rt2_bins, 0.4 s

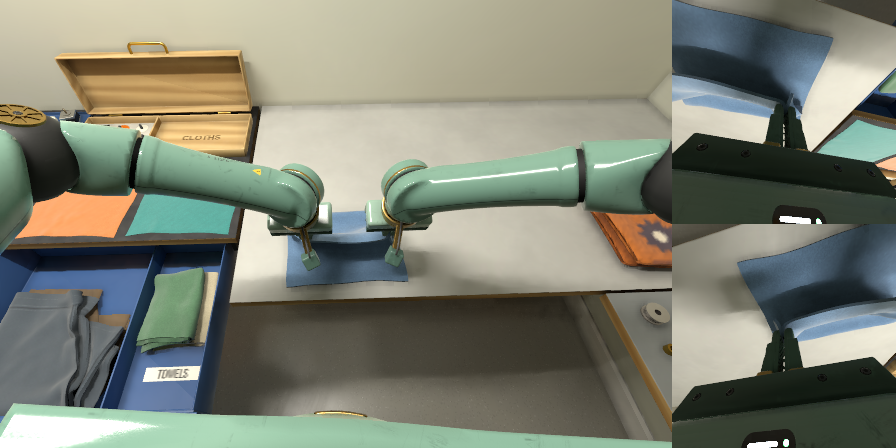R 494 -87 902, 32 2 -95, -8 100 -1, 4. L 477 85 900, 32 2 -95, -9 100 -1, 4. Base. Head 3 54. Camera 112 4 1451, 58 3 -81, 5 -100 0

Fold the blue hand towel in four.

0 111 126 104 127 130 129 249 109 125 105 128 131 128 247 128 128 128 128 128
